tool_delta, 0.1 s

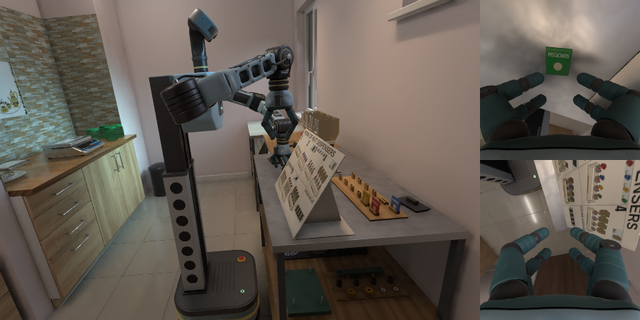R 113 173 778, 0 100 -1, 97 0 -23, 29, tips 19 -23 131, 19 23 131, -19 23 131, -19 -23 131. L 178 448 1199, -3 100 -1, 47 0 -88, 40, tips 19 29 113, 19 -28 113, -19 -28 113, -19 28 113. Base. Camera 494, -3 30 95, 100 9 0

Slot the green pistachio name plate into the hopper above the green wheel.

R500500500500500500501t500500500i500501500m500500500r500500500 L497496501501503509502t500501500i500498500m500498500r500502500 B500500500
